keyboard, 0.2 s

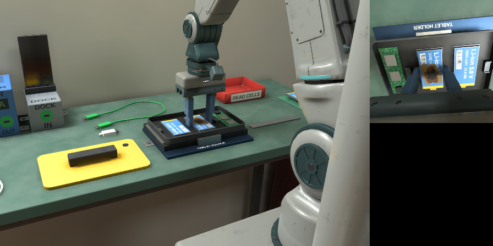R 40 369 845, -1 100 1, -90 0 -43, 43. Base. Camera 409, 1 41 91, 100 -1 0

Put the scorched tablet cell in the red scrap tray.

> r6 x6
